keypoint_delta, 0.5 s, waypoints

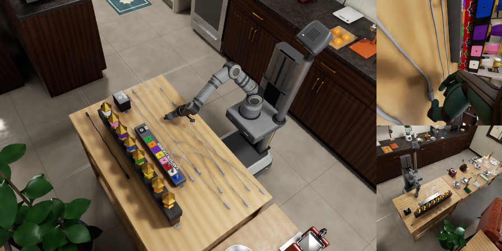R -34 1423 1142, -19 74 64, -91 11 -40, 13, tips 14 21 90, 15 57 92, 5 37 63. Base. Camera 1444, 4 80 60, 100 -5 0

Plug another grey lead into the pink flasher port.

R499519504504499501495500498t500500500i500500500m500500499 B500500500
